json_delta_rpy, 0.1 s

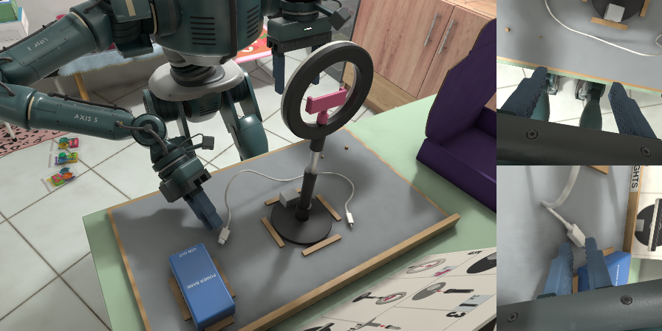R 484 -212 43, 74 25 -62, 57 25 78, 16. L 387 22 234, 15 0 -99, -1 -100 0, 71. Base. Camera 878 -368 598, -62 36 -69, 48 88 3

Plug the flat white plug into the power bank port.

{"right": {"position": {"x": 1.4, "y": -0.9, "z": 1.9}, "rotation": {"roll": -6.4, "pitch": 2.3, "yaw": 5.2}}}
